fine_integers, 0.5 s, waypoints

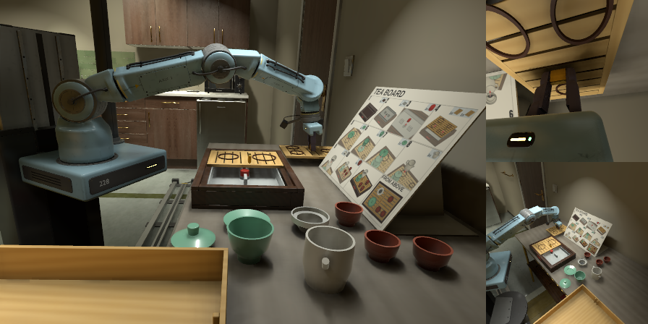R 627 466 872, 12 7 -99, -47 88 1, 23. Base. Camera 855 -548 1098, -42 86 -28, 89 45 3
62678,46551,87218,-7265,29193,579,2308,0,0,0

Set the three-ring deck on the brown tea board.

60045,45101,97723,-7282,29184,568,0,-23,39,2
